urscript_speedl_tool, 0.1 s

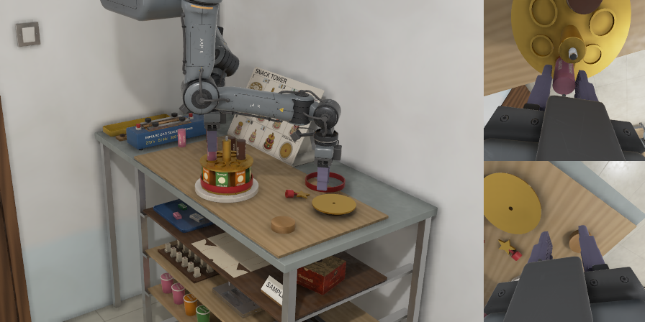R 240 779 1734, 0 100 0, -22 0 -98, 42. L -91 767 1993, 0 100 0, 9 0 -100, 37. Base. Camera 935, 0 38 92, 100 -1 0

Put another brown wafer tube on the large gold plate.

speedl(in_tool([0.000, 0.000, 0.000, 0.00, 0.00, 0.00]), a=5) # right
rq_move(142) # right
speedl(in_tool([0.000, -0.001, -0.049, 0.00, 0.00, 0.00]), a=5) # left
rq_move(136) # left
set_base([0.000, 0.000, 0.00])
